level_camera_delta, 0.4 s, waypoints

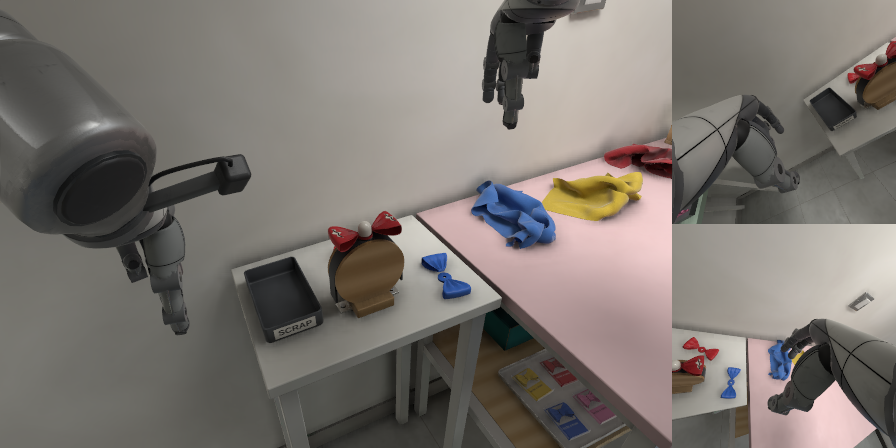R 197 180 514, 0 100 0, 18 0 98, 75, tips 11 7 134, 25 100 135, 7 96 135, -10 43 72. L -183 280 309, 0 100 0, 41 0 -91, 44, tips 12 -8 133, 17 -90 132, 7 -47 80, -10 -43 72. Base. Camera 520, -4 56 83, 100 7 0

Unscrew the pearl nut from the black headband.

R463526502500576500470t503516500i500485500m500482500r499500500 L501501499500500499478t504484490i500513492m500500500r499500500 B500500500
